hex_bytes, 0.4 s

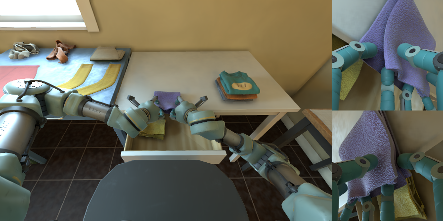R 55 467 423, -24 57 79, 16 82 -55, 29, tips 0 -22 146, 20 11 147, -20 11 147. L -45 466 424, 25 57 78, 17 -82 55, 29, tips 0 22 147, 20 -12 147, -19 -11 147. Base. Head 0 49. Camera 1295, 0 75 66, 100 0 0

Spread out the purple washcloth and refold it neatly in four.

7F28387B6800800800CD48008008008008008008008008007EE7C47AB800800800C9D80080080080180D7FD800800800800800800800800
